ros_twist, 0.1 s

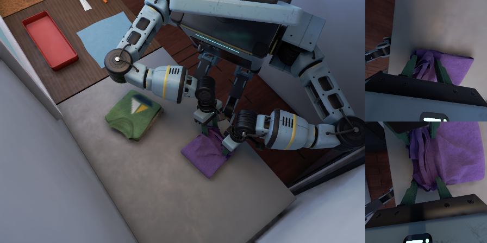R 373 99 814, 19 30 -93, 95 -30 10, 46. L 414 199 815, 9 -5 -99, 95 -30 10, 46. Base. Camera 833 185 1827, -39 -18 -90, -47 88 2

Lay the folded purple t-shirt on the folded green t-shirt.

right_twist: {linear: {x: 0.000, y: 0.000, z: 0.000}, angular: {x: 0.00, y: 0.00, z: 0.00}}
right_gripper: {position: 0.046}
left_twist: {linear: {x: 0.000, y: 0.000, z: 0.000}, angular: {x: 0.00, y: 0.00, z: 0.00}}
left_gripper: {position: 0.046}
cmd_vel: {linear: {x: 0.000, y: 0.000}, angular: {z: 0.00}}
